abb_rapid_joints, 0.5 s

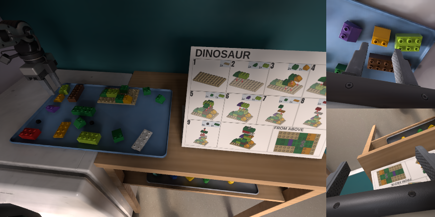R joints 12 125 5 134 -53 79 -142, 267 -302 233, 0 0 -100, 0 100 0, 110. L joints 100 66 -117 57 -77 78 93, 462 559 66, 0 0 -100, 97 25 0, 41. Torso joints 409. Base. Head 15 46. Camera 118 21 433, 67 18 -72, 26 -97 0
T_ROB_R: MoveAbsJ [12.3,124.6,4.7,134.2,-53.0,79.2,-141.7], vmax, fine, tool0;
T_ROB_R: g_MoveTo 110.0;
T_ROB_L: MoveAbsJ [100.5,65.6,-116.6,56.8,-76.7,78.5,93.0], vmax, fine, tool0;
T_ROB_L: g_MoveTo 41.3;
Set_torso [409.0];
Set_base [0.0,0.0,0.0];
Set_head [14.9,45.9];

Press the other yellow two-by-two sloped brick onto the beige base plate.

T_ROB_L: MoveAbsJ [96.0,65.8,-116.8,57.5,-76.5,73.5,92.4], vmax, fine, tool0;
Set_base [0.1,0.0,0.0];
